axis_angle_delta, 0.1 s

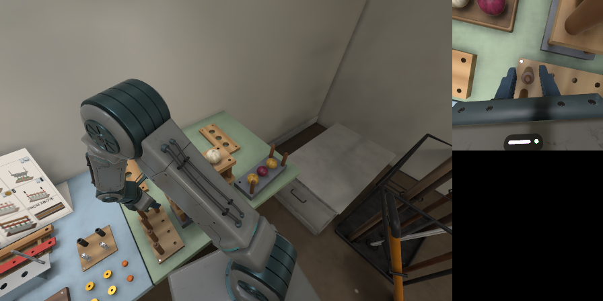R 443 225 86, 17 -30 -94, -87 -49 0, 36. Base. Camera -4 118 771, 62 -28 -73, -41 -91 0

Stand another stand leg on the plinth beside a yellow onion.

position: 0.0 0.0 -1.3; rotation: 0.88 -0.46 0.13 0.2
